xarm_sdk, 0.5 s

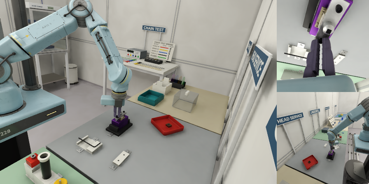R 433 299 94, 0 0 -100, 81 59 0, 6. Camera 824 -240 498, -44 81 -39, 85 51 10
arm.set_servo_cartesian([433.5, 299.4, 94.1, 179.9, 0.1, 126.1])
arm.set_gripper_position(71)

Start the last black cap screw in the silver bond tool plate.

arm.set_servo_cartesian([433.2, 296.3, 92.0, 180.0, 0.0, 60.3])
arm.set_gripper_position(0)
